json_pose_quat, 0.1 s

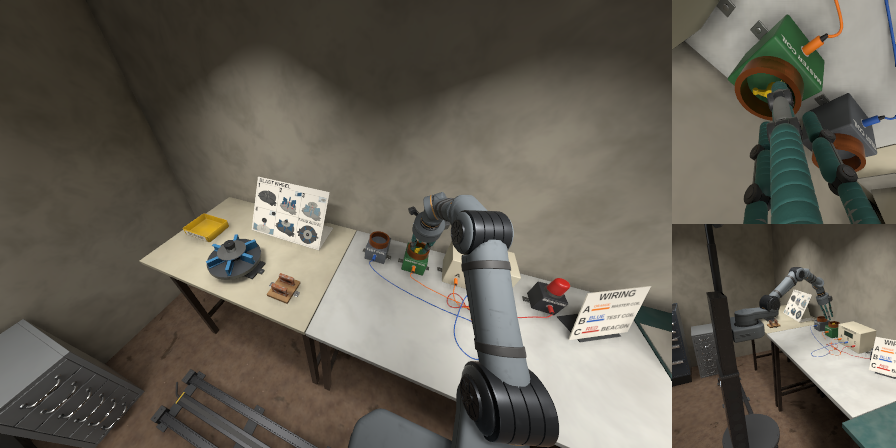R 765 122 170, 38 0 -93, -93 0 -38, 39. Base. Camera 20 201 843, 71 29 -64, 37 -93 0
{"arm": {"position": [0.765, 0.122, 0.170], "rotation": [0.135, -0.694, 0.694, -0.136], "gripper": 0.039}, "base": [0.000, 0.000, 0.000]}

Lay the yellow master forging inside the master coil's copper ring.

{"arm": {"position": [0.726, 0.121, 0.197], "rotation": [0.131, -0.695, 0.695, -0.134], "gripper": 0.076}}
